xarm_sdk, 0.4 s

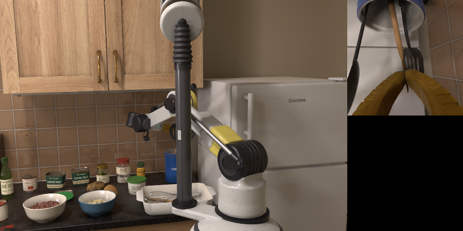R 549 594 271, 85 -42 -31, 41 91 -12, 0. Camera -989 -427 625, 82 55 -15, 56 -83 -2
arm.set_servo_cartesian([548.7, 594.2, 270.6, -158.7, 70.9, 176.1])
arm.set_gripper_position(4)

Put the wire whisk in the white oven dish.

arm.set_servo_cartesian([522.0, 608.2, 274.1, -145.6, 77.1, 192.0])
arm.set_gripper_position(2)
